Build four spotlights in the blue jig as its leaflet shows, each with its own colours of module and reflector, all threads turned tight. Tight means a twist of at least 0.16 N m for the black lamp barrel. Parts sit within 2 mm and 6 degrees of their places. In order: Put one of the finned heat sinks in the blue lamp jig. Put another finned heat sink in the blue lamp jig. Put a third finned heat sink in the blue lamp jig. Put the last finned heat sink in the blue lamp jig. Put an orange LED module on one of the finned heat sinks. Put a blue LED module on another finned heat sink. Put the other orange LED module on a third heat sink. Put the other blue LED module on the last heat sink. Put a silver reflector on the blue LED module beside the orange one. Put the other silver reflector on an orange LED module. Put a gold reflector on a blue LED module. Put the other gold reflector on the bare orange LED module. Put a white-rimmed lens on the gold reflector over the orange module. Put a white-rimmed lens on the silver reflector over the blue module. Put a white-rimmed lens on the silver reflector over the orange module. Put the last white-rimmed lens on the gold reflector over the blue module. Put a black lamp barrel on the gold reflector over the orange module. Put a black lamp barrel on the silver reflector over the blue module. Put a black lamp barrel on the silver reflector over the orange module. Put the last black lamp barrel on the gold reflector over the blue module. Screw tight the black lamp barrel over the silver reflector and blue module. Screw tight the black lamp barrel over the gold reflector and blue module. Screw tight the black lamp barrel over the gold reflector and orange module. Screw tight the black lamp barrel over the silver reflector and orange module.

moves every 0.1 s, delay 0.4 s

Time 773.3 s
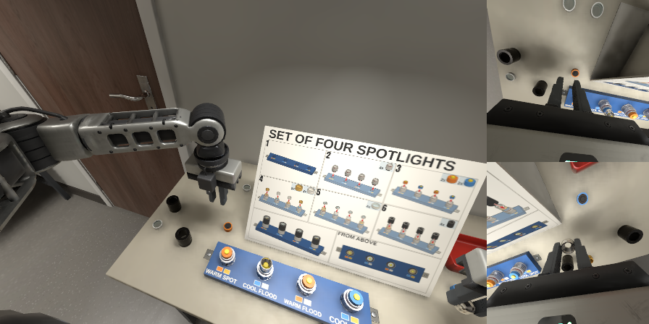C541 R597604273500600501589500454025e629533209 L485599326500600499595500468019e414544312

R445494509500497500500
R445495510500497500500
R446496509500497501500e473506557
R447498509500497501500e467504555
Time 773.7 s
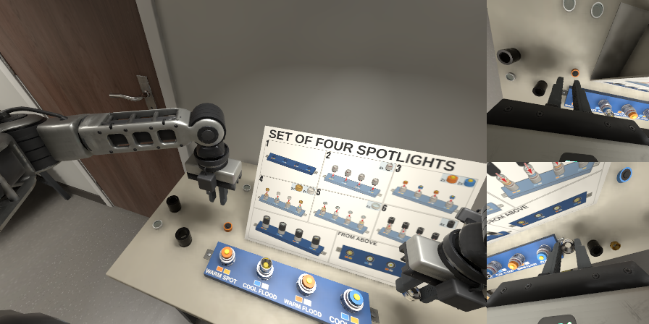C541 R574601277500600500591500458025e628535227 L485599326500600499595500468019e414544312

R450500509500497500500
R458505507500496500500
R469511505500496501500
R484515503
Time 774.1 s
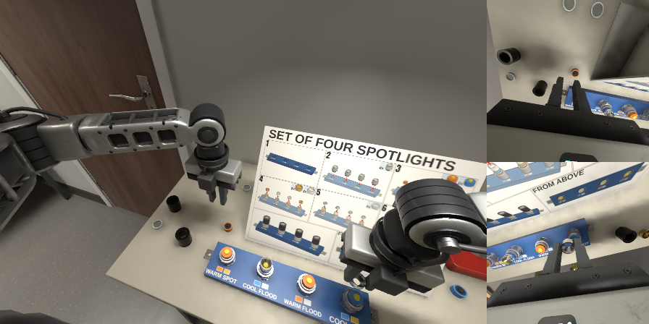C541 R551599281500600500592500462025e620539252 L485599326500600499595500468019e414544312

R495515501
R499510500
R500504500500499500500
hold
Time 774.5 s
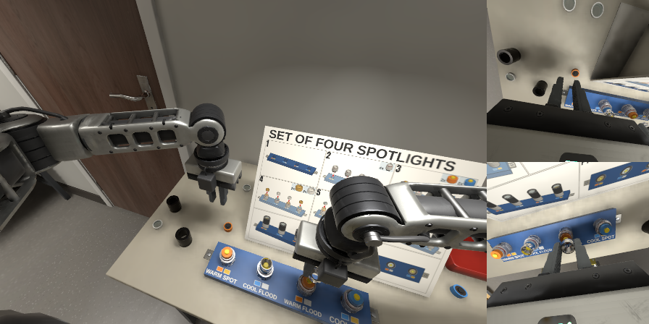C541 R535602284500600500594500467025e606542269 L485599326500600499595500468019e415544312

hold
R500500500
hold
hold
